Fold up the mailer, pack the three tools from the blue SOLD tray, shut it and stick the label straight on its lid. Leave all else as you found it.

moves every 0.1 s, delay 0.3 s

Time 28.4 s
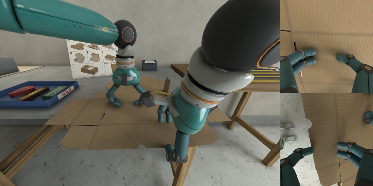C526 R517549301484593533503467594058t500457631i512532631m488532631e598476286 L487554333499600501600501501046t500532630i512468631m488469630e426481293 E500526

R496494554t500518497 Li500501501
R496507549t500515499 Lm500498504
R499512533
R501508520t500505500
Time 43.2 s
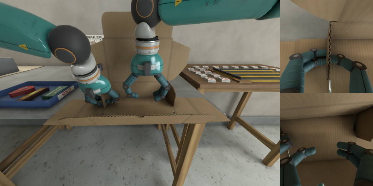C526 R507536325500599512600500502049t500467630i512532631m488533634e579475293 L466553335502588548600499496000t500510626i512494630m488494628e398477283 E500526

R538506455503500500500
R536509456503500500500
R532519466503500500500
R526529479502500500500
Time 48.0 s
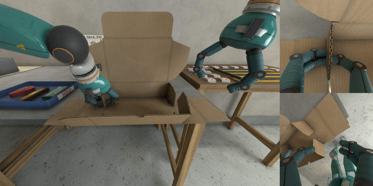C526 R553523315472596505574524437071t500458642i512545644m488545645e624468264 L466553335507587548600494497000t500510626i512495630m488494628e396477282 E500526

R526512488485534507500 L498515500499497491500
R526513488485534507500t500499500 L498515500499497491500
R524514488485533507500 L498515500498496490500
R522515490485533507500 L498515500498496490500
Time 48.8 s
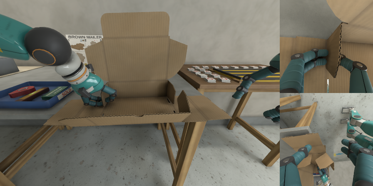C526 R573534305454589501482492402079t500452645i512547647m488547647e635463243 L465552335522585548597474501000t500512628i512497630m488494628e389479276 E500526

R487532508482528504500
R481525507485522503500
R477513505491513502500
R475499503
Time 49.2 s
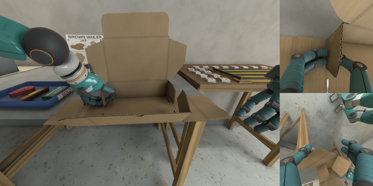C526 R570546306447585499444464425079t500451645i512547647m488547647e634470247 L465551335522585549596474502000t500512628i512497630m488494628e389478276 E500526

R479482502503496501500
R485466502508489502500
R487461503513482504500
R485467503518475504500
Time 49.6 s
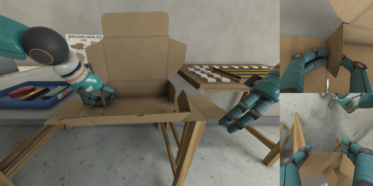C526 R561546307445583499438458433079t500451645i512547647m488547647e632473251 L465551335522584549596473502000t500512628i512497630m488494628e389478276 E500526

R480476504523473502500
R475482504527474499500
R469487503528478493500
R460490502527483486500
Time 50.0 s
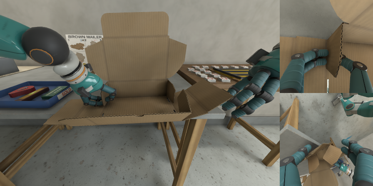C526 R554532308442581502465477409079t500451645i512547647m488547647e632469250 L465551335522585549596473502000t500512628i512497630m488494628e389478276 E500526

R454494501524488480500
R453499500520494477500t500500501
R461504503517498478500
R472509507514500481500
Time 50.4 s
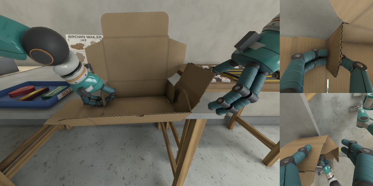C526 R539527308455587520492518402079t500451645i512547647m488547647e627469259 L465551335522584549596473502000t500512628i512497630m488494628e389478276 E500526

R482510512509500485500
R486509518503499491500
R491508522498499494500t500501500e481500515
R494507522494499496500e484497512
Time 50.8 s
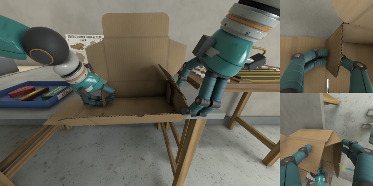C526 R527530310480590538501539408081t500451646i512550646m488547647e611475277 L465551335522585549596474502000t500512629i512497630m488494628e388478276 E500526

R496505517494499497500
Rt500500499
R502503505493497497500i500498500
R504499505484493493500
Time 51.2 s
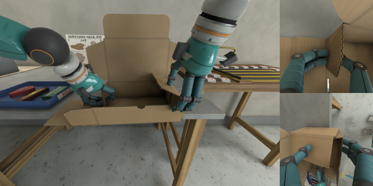C526 R524531317485593534505535406080t500452646i512549647m488549646e604474282 L465552335522585549596473503000t500512629i512497630m488494628e389479276 E500526

R507496506480487491500
R509496506482480492500
R512499506488474495500t500500501i500497500
R513502506494470498500i500499500
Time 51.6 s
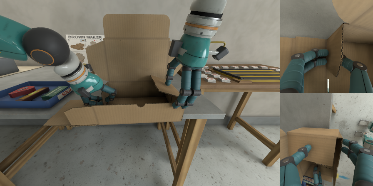C526 R525530318490598517517518403080t500451645i512549647m488548647e600471285 L465552335522585549596473503000t500512629i512497630m488494628e389479276 E500526

R511504505498476500500t500501501i500501500
R506504503498488500500i500501500
Rt500503500
hold
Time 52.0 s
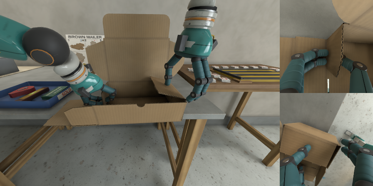C526 R529529320491599505552509415081t500449646i512547647m488548647e601470285 L465552335522585549596473503000t500512629i512497630m488494628e389479276 E500526

Rt500504500
R503506505502490504500t500509496i500492493m500492494
R507509514509473511500t500513490i500488488m500488489
R508512518515464515500t500511489i500487485m500487485
R505512517518465514500i500495493m500495493
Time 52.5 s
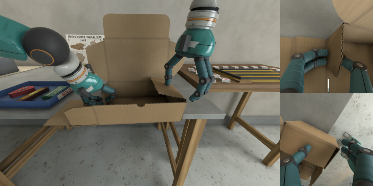C526 R530529320490599505556510418079t500451645i512547646m488547646e602470284 L465552335522585549596473503000t500512629i512497630m488494628e389479276 E500526

R501512515519470512500t500503496i500497495m500496494
R498511514520474510500
R497511512519478508500
R497511510517483506500t500501498m500500499
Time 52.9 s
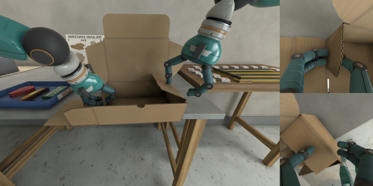C526 R531532327467593518583538458053t500463634i512533633m488534633e613476275 L465552335522585549596473503000t500512629i512497630m488494628e389479276 E500526

R497511508514488506500t500502499i500499499m500499499
R496511506510493507500t500504501i500497499m500498499e505509492
R496510509506498506500t500501501i500500499m500501500
R496507515503501504500t500501499i500501500
